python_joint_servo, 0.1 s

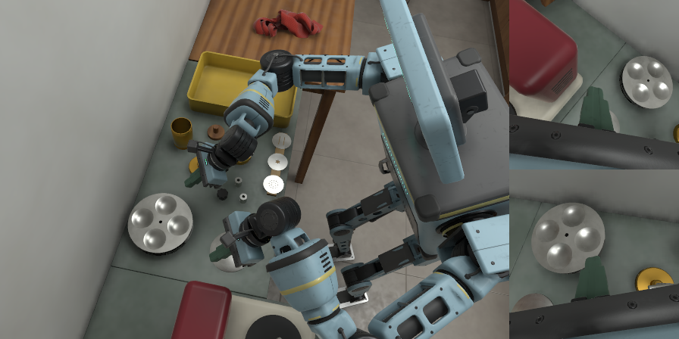R joints 99 29 -73 96 -139 80 60, 649 -119 124, 64 4 -77, 7 -100 2, 0. L joints 107 29 -71 105 -133 96 72, 608 124 210, 63 6 -77, 11 -99 1, 0. Torso joints 411. Base. Camera 627 397 1107, -14 -47 -87, -98 18 6
right.servo_j([1.728, 0.503, -1.278, 1.681, -2.423, 1.392, 1.041])
right.gripper.move(0.000)
left.servo_j([1.874, 0.499, -1.232, 1.824, -2.321, 1.681, 1.265])
left.gripper.move(0.000)
torso.move(0.411)
base.move(0.000, 0.000, 0.000)

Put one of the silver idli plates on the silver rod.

right.servo_j([1.727, 0.494, -1.274, 1.569, -2.411, 1.314, 0.968])
left.servo_j([1.844, 0.416, -1.272, 1.651, -2.389, 1.574, 1.222])
